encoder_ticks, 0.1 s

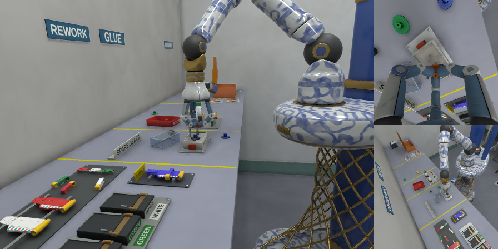R joints 49 41 48 114 -44 44 -59, 475 -81 63, 1 0 -100, 10 99 1, 5, tips 0 -11 132, 9 5 131, -9 5 131. Torso joints 526. Base. Camera 746 699 282, -28 -93 -25, -95 30 -4
2611,2516,2600,3346,1547,2553,1379,5,0,-11,132,9,5,131,-9,5,131,526,0,0,2048

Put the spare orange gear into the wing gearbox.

2607,2517,2595,3346,1543,2551,1383,0,0,-7,129,2,1,126,-2,1,126,526,0,0,2048
